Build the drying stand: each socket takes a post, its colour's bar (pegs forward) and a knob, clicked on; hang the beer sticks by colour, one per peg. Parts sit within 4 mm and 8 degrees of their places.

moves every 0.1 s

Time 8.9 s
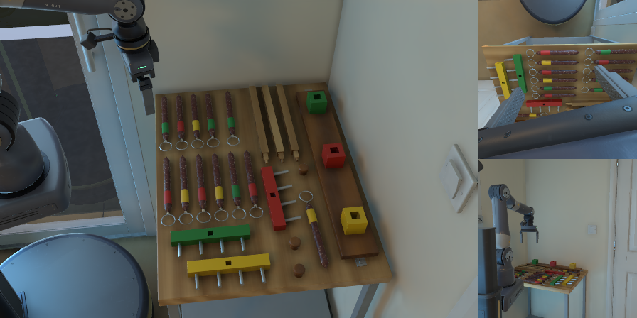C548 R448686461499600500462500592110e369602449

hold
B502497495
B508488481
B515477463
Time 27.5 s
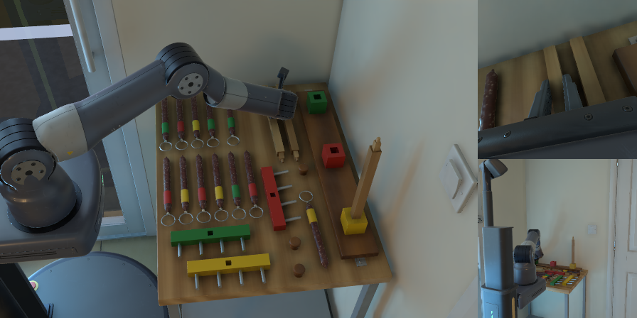C548 R523763542490564576599501513019e470673466

R500487497498498497500
R502477494495495494500
R504477489493492491500
R507483485492490489500
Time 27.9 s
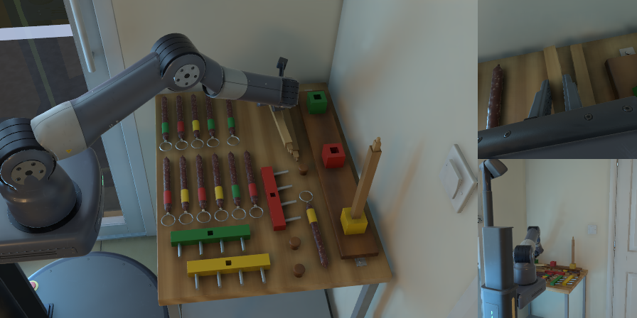C548 R524756539490571570597492522019e469667466

R510485481491490488500
R511487480490490489500
R511489480490490489500
R511490480491490488500
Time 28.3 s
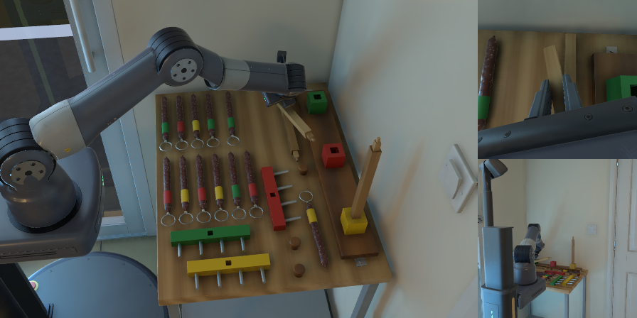C548 R529751531493581558590480539019e468662464

R511490480491489488500
R512490479491489488500
R512489479491490488500
R512490479491490488500
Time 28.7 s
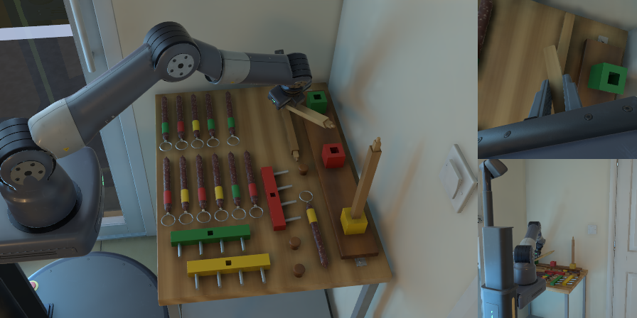C548 R535747522500589546578471556019e467657462

R512490480491490488500
R512490480491490488500
R512490480491490488500
R512490479491489488500
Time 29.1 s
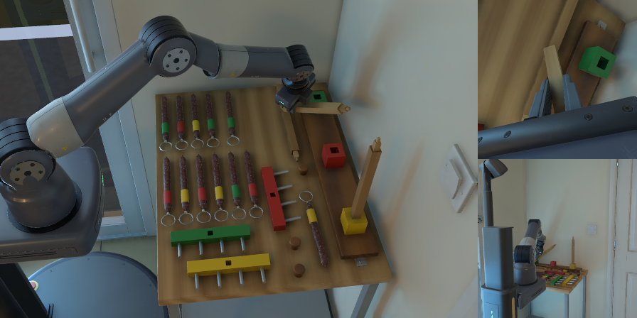C548 R540743513510593534562467571019e465653460

R512490479490489488500
R513489479490490488500
R513489480491490488500
R513488480491490488500
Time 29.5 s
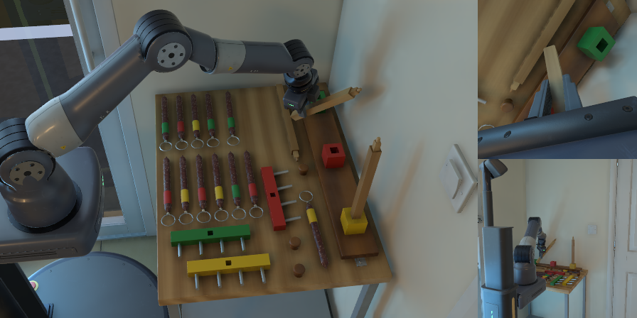C548 R546739504523595523544469584019e463649459

R513489480491490488500
R513489480491490488500
R513489479491490488500
R513489480491490488500
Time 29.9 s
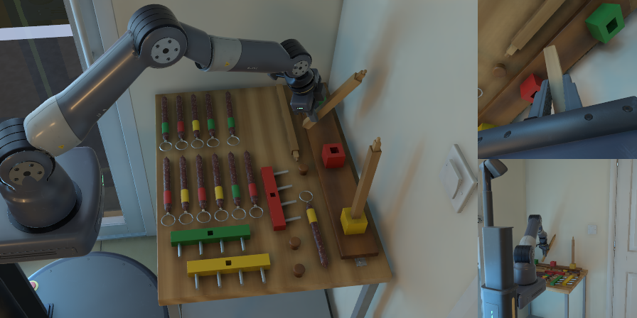C548 R552735496536592515525475594019e461644456

R513489481491489488500
R513489480491489488500
R513488480491490488500
R513489480491490488500
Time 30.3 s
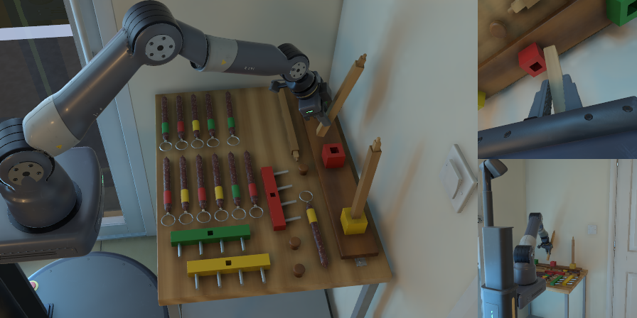C548 R558731488550586510505486599019e460640454

R513491480491490488500
R513493481491490489500
R510502485493492491500
R506510490495494493500
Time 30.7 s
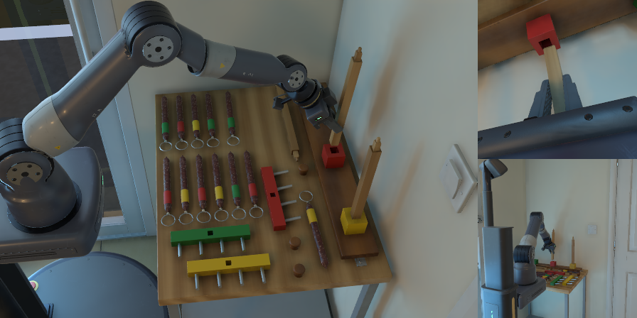C548 R564730481561579507490498600019e460639451

R502508495497497496500
hold
hold
hold
R498502499
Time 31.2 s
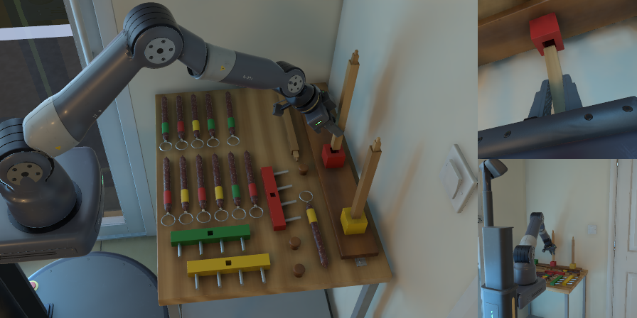C548 R564732480563577507489500599019e461640451

R497505499501500499500
R499506499
R501505499
R501505499
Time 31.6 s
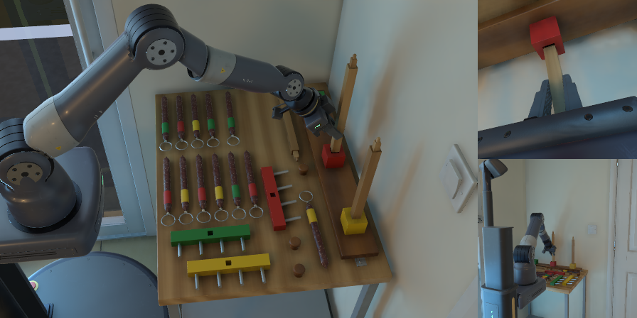C548 R564735480564577508489499599019e461641451

R499504499
hold
hold
hold
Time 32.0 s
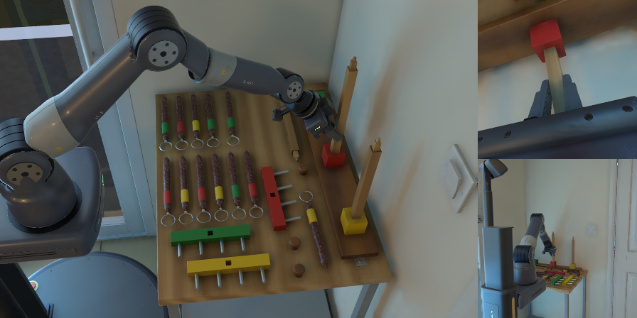C548 R564736480564577508489499599019e462642451

R499507499
R499515499
R499519499
R499516500
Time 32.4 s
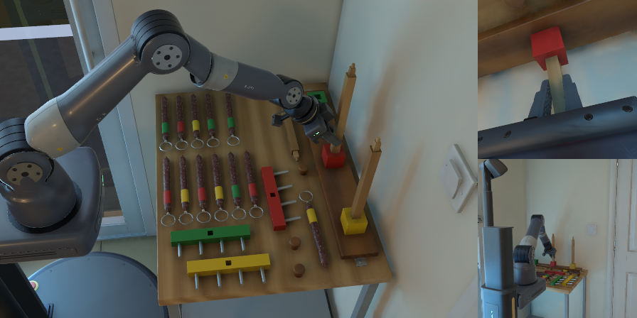C548 R564742480564577508489499599019e464645452

R499513500
R499508499500500500512
R499504499
hold
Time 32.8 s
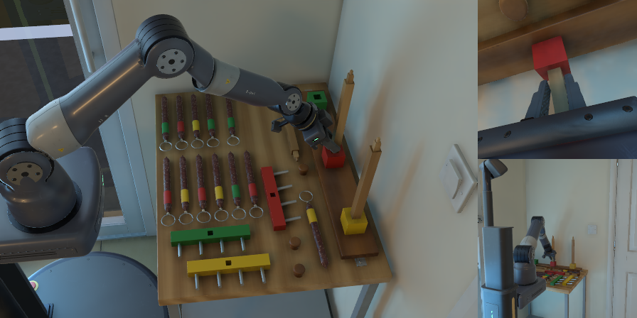C548 R564746480564577507489500599030e465647453

hold
hold
hold
hold
hold
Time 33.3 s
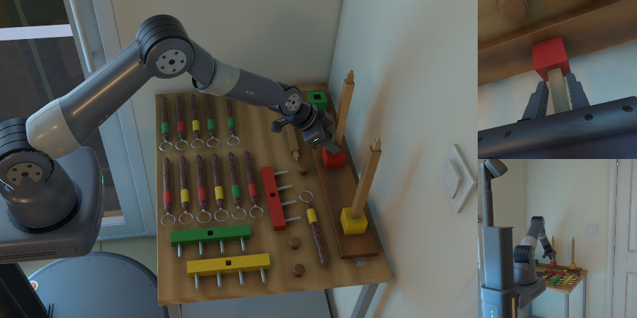C548 R564746480564577508489500599031e465647453

hold
R490489499502502502500
R481480498504505505500
R478480500506508508500
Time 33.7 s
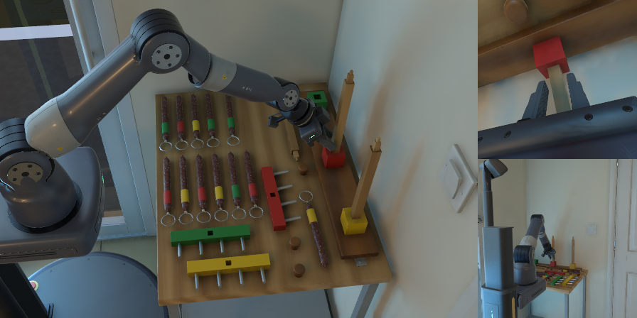C548 R560742480561579508493496600031e462642452

R479488503508509511500
R478492508509510512500
R477495511509511512500
R477499513509511512500
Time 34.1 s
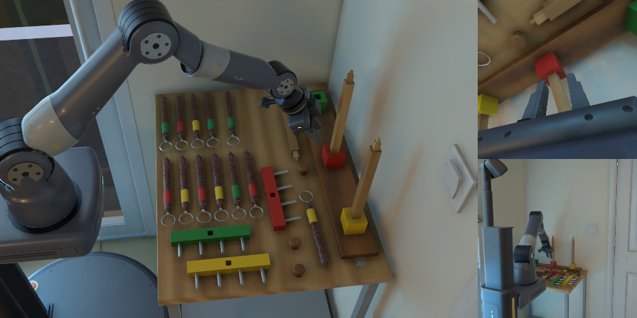C548 R551738483549587510509484598031e458638452

R479500514510510512500
R480502515509510512500
R481502517509510512500
R482503518510510512500
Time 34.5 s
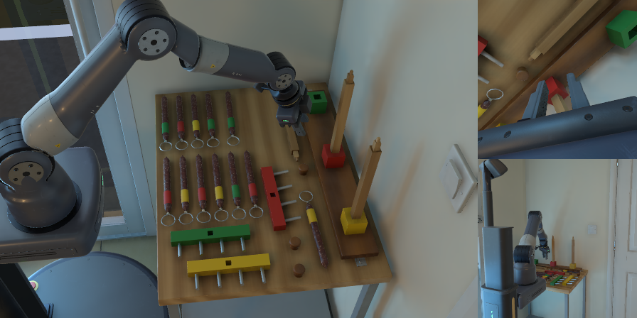C548 R542739491534593516529474592031e457637453

R483503518509511511500
R484504519509511512500
R485503520510510512500
R487503521510510511500
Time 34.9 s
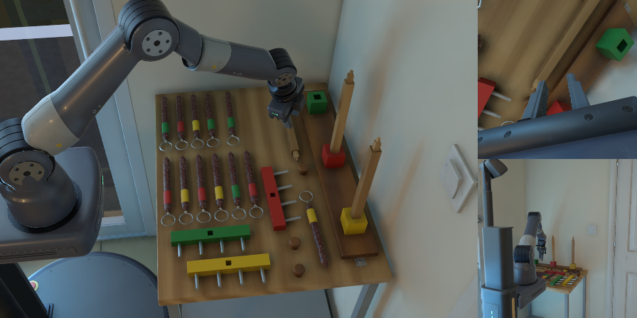C548 R535741499521595525548468582031e458639455

R489503522509510511500
R491503522509510512500
R493503522509510512500
R494503523509511512500
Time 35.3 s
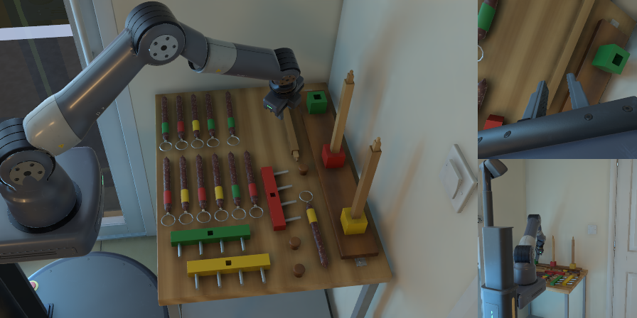C548 R532743509509593535566468568031e461644458

R495503524510511512500
R497502523510510511500
R499502524510510511500
R499502524509511512500
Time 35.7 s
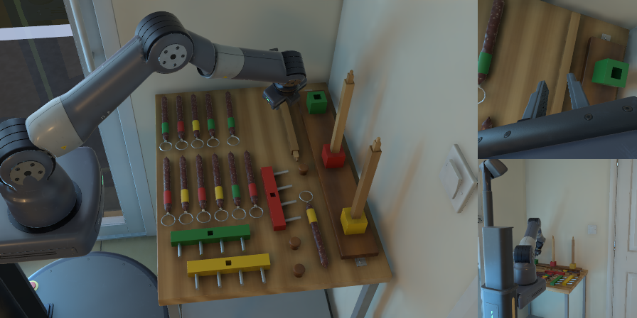C548 R531744520499588548581473552031e464651460

R500502524509511512500
R501502524510510511500
R502502524510510511500
R502502523510511512500
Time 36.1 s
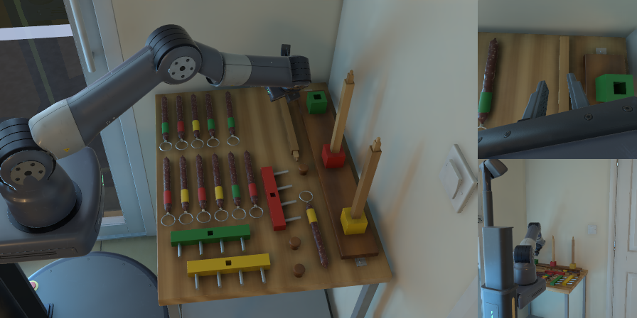C548 R532746531493580560592482534031e468661463

R502503522510511512500
R503504522509511511500
R503506521509510511500
R502511515508508509500
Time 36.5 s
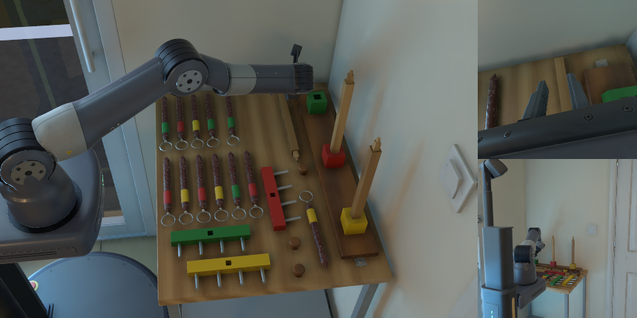C548 R533748542490569572598496517031e470671465

R501514507506506506500
R500509503503504503500
hold
hold
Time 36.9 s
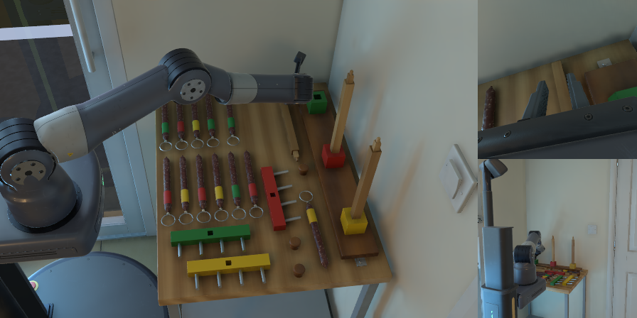C548 R534752544491565576599501511031e471676465

hold
R500509498501499500500
R500519498
R500521499
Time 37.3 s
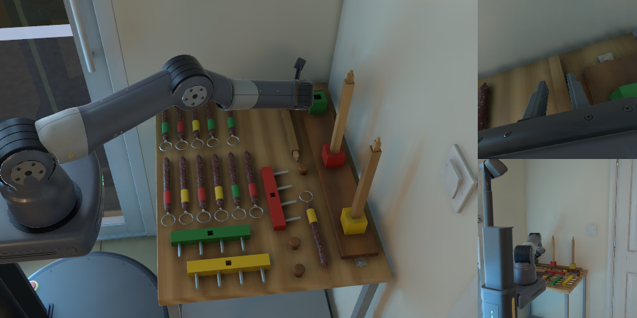C548 R534758544490564576599502512031e472680465

R499517500
R498513499
R499509499
hold
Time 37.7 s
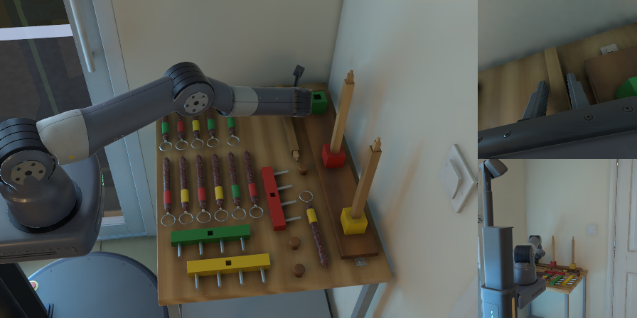C548 R534763544490564576599501512031e472685466

R499500499
hold
R499499499500500500469
hold
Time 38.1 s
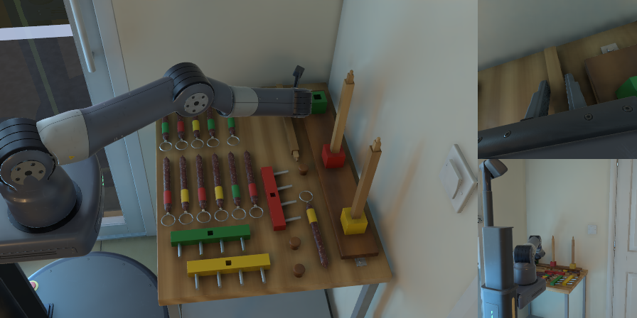C548 R534763544490564576599501512022e472686466

hold
hold
hold
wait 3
R500489499498497497500
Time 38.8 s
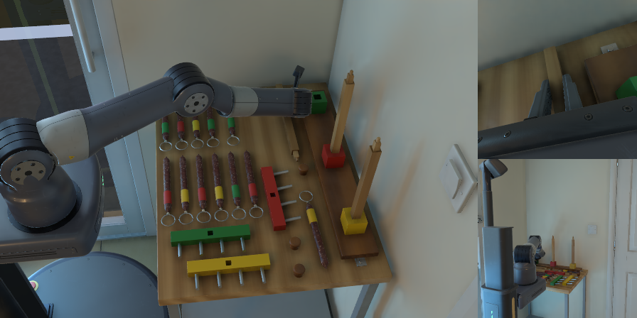C548 R534763544490565576599501512019e472686466

R500480498496494494500
R499480497493492491500
R499485497491491489500
R500487497491490488500
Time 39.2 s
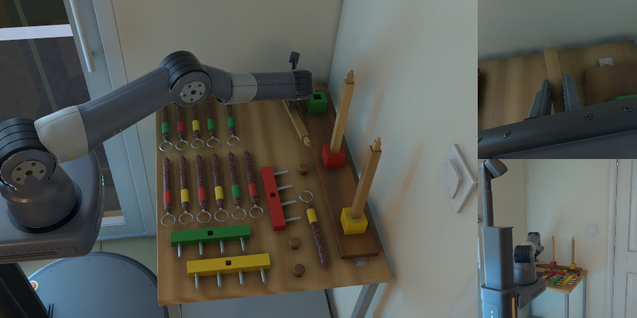C548 R534756543491574567596489525019e471679467

R500487497491489488500
R500488497491489488500
R501487497491490488500
R501487496491490488500
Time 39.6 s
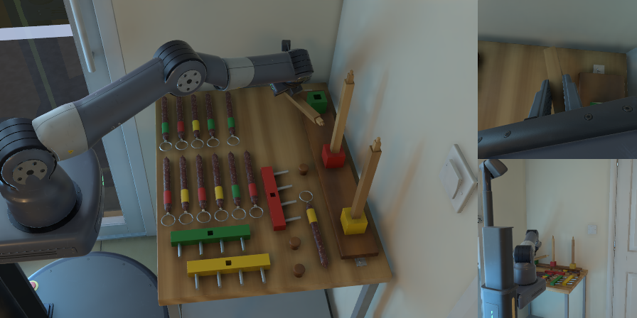C548 R534751542495583555587477543019e469674469

R502487496491490489500
R503487496491490489500
R504487496491490488500
R505486496491489488500
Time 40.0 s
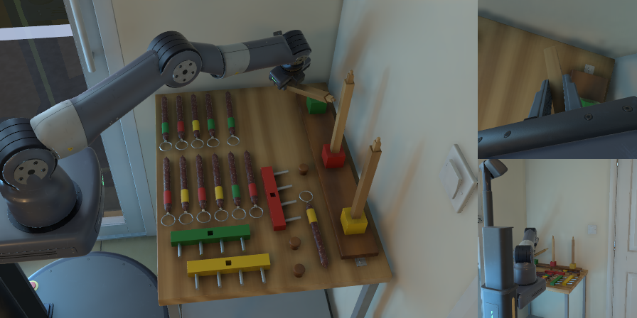C548 R536746541502590543575470559019e466670472

R505487495490489488500
R507488495491490488500
R508488495491490488500
R508489495491490488500
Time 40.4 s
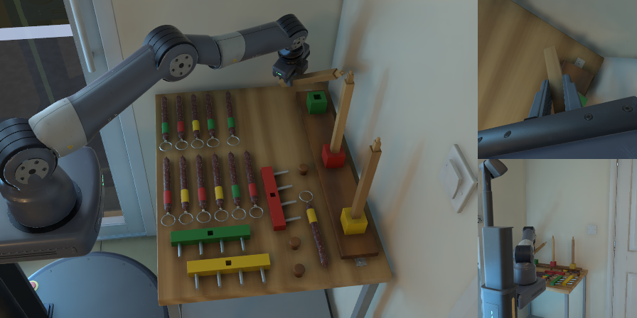C548 R540741539513594531558467575019e464667474

R509490494491490488500
R510490494491490488500
R510489495491490489500
R510489495491490488500
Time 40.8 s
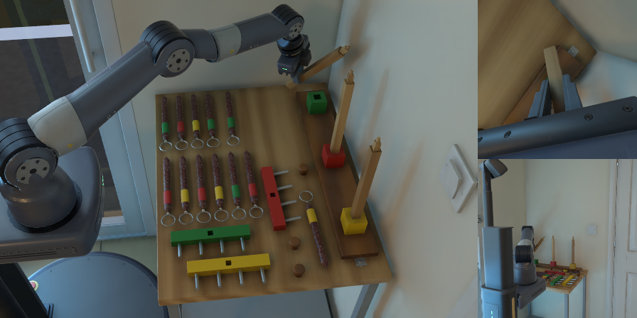C548 R544737537525594521540470587019e462666476

R511490494491490488500
R511489494491490488500
R511489495491489488500
R510489495491489488500
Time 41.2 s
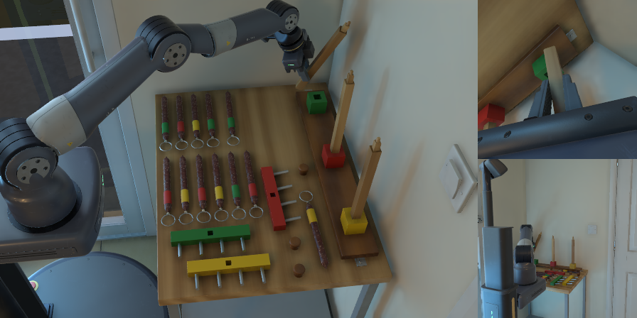C548 R550733535539591513520478595019e460664477

R510489495491490489500
R511489495491490489500
R512490495491490488500
R512492494491490488500
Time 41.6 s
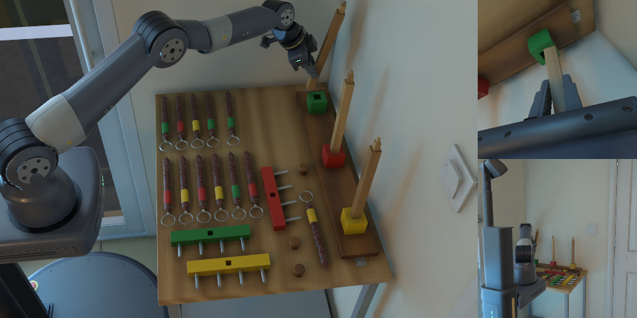C548 R555729533553584508501490599019e459661477

R511496495492490488500
R507504496493492490500
R503509498494494492500
R501507499497496496500
